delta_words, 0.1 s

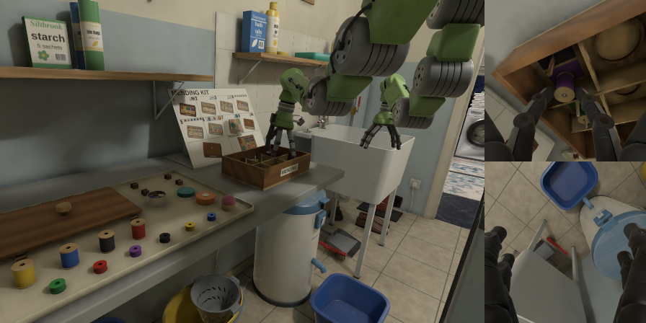R 616 269 1159, 0 100 0, -100 0 -8, 126, tips 18 -74 147, 18 74 147, -18 74 147, -18 -74 147. L 134 268 985, -17 98 -3, 34 3 -94, 126, tips 18 103 129, 18 -105 127, -18 -21 155, -18 20 155. Base. Camera 331, 1 31 95, 100 -5 0

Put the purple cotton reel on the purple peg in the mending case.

R right 0 L down 12 away 1 tipaway 0t500500500m500502500r500499500 B500500500
